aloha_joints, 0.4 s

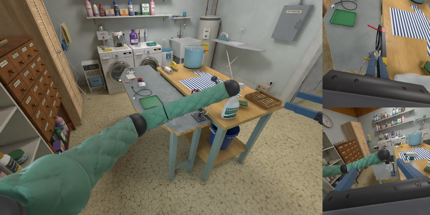R joints 17 35 12 131 -93 63 -17, 656 -288 1251, 58 81 -7, 81 -59 -2, 110. L joints 63 9 -61 82 9 -105 -100, 958 -29 1036, 61 40 -68, 55 -83 0, 7. Torso joints 734. Camera 147 22 1509, 77 25 -59, 31 -95 -1
[1.097, 0.159, -1.065, 1.430, 0.158, -1.826, -1.741, 0.06, 0.305, 0.609, 0.203, 2.288, -1.616, 1.105, -0.292, 1.00, 0.734]

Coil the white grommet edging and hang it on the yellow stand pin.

[1.095, 0.159, -1.068, 1.427, 0.159, -1.816, -1.745, 0.17, 0.304, 0.609, 0.203, 2.288, -1.616, 1.105, -0.292, 1.00, 0.734]
